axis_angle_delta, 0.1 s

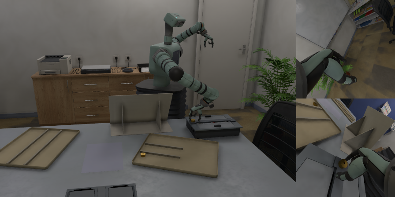R 337 -356 94, 0 0 -100, -98 -19 0, 26, tips 13 14 105, 12 70 105, 6 36 62. L 261 464 488, 0 -1 -100, -100 0 0, 34, tips 12 -7 105, 12 -72 105, 5 -37 62. Base. Camera 632 -1884 742, -36 88 -31, 92 38 0

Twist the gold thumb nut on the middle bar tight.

right position: -0.3 0.0 -0.1; rotation: 0.63 0.10 -0.77 0.1; gripper: 2.3; thumb: 0.0 0.5 0.0; index: 0.0 -0.4 0.0; middle: 0.0 0.0 0.0
left position: 0.1 -0.1 0.0; rotation: 0.99 -0.15 -0.04 0.1; gripper: 3.4; thumb: 0.0 0.1 0.0; index: 0.0 -0.1 0.0; middle: 0.0 0.0 0.0
base: 0.0 0.0 0.0
